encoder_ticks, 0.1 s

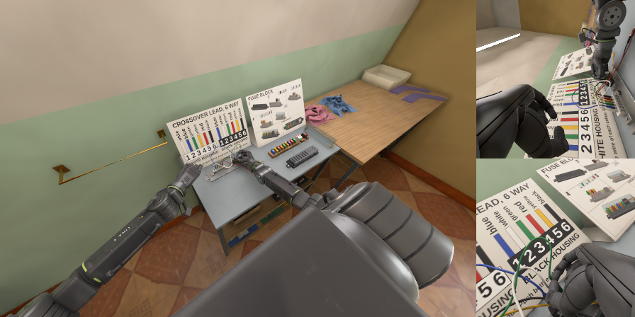R joints 6 29 -13 65 29 10 82, 582 -348 58, 77 58 -27, 60 -80 1, 0, tips 15 33 91, 17 43 92, 6 37 56, -8 35 50, -18 34 45. L joints 41 21 -76 95 -17 -21 27, 524 -105 173, 72 -29 -63, -9 86 -50, 6, tips 15 -26 90, 15 -53 92, 5 -37 62, -8 -34 56, -18 -33 49. Torso joints 834. Base. Head -34 50. Camera 115 -43 700, 53 -36 -77, -56 -83 0
2111,2373,1905,2790,2379,2159,2986,0,15,33,91,17,43,92,6,37,56,-8,35,50,-18,34,45,2520,2292,1186,3127,1852,1813,2357,6,15,-26,90,15,-53,92,5,-37,62,-8,-34,56,-18,-33,49,834,0,0,2048,1660,2617

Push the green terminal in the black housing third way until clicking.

2114,2377,1894,2776,2381,2169,2993,0,17,46,83,19,32,84,6,37,56,-8,35,50,-18,34,45,2522,2290,1185,3125,1854,1813,2357,7,15,-26,91,15,-53,92,5,-37,62,-8,-34,56,-18,-34,49,834,0,0,2048,1662,2617
